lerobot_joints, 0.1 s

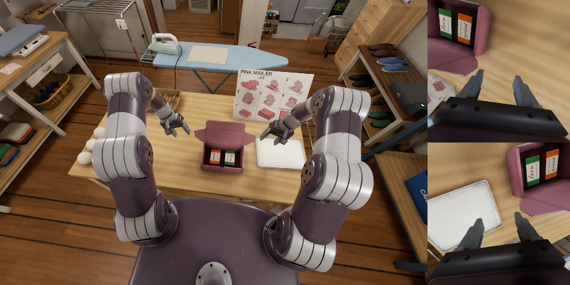R joints 10 38 27 80 28 39 -29, 505 -201 156, 5 29 -95, 6 95 30, 67. L joints 16 35 32 79 28 39 -31, 491 239 153, 6 -29 -95, -11 95 -30, 65. Torso joints 827. Base. Camera 13 9 849, 53 7 -84, 13 -99 0
{"right_j1.pos": 10.2, "right_j2.pos": 37.9, "right_j3.pos": 26.7, "right_j4.pos": 80.5, "right_j5.pos": 28.4, "right_j6.pos": 38.6, "right_j7.pos": -29.3, "right_grip.pos": 71, "left_j1.pos": 15.5, "left_j2.pos": 34.7, "left_j3.pos": 32.1, "left_j4.pos": 78.7, "left_j5.pos": 28.1, "left_j6.pos": 39.2, "left_j7.pos": -31.5, "left_grip.pos": 69, "t1.pos": 826.7, "forward.pos": 0.0, "left.pos": 0.0, "turn_left.pos": 0.0}

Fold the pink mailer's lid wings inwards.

{"right_j1.pos": 7.7, "right_j2.pos": 37.8, "right_j3.pos": 26.7, "right_j4.pos": 80.6, "right_j5.pos": 29.0, "right_j6.pos": 37.9, "right_j7.pos": -27.4, "right_grip.pos": 71, "left_j1.pos": 12.7, "left_j2.pos": 34.9, "left_j3.pos": 32.0, "left_j4.pos": 78.6, "left_j5.pos": 28.6, "left_j6.pos": 38.5, "left_j7.pos": -29.3, "left_grip.pos": 69, "t1.pos": 826.7, "forward.pos": 0.0, "left.pos": 0.3, "turn_left.pos": 0.0}
